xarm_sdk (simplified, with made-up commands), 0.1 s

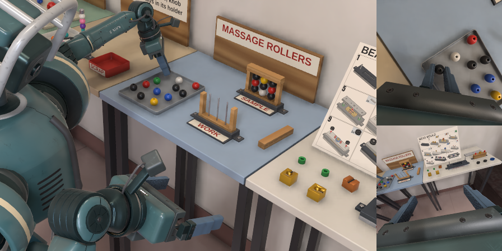R 374 -156 274, 62 66 -42, 73 -68 0, 110. L 267 742 35, 39 3 -92, 9 -100 1, 22. Base. Camera 385 -776 820, -2 84 -55, 100 5 4
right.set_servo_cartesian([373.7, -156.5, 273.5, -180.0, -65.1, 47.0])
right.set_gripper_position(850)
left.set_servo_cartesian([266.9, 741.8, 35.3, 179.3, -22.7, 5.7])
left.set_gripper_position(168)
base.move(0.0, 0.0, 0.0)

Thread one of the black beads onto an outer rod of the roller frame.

right.set_servo_cartesian([373.7, -156.6, 273.5, -179.9, -65.1, 46.9])
left.set_servo_cartesian([279.2, 725.2, 70.3, 179.5, -22.3, 2.6])
left.set_gripper_position(0)
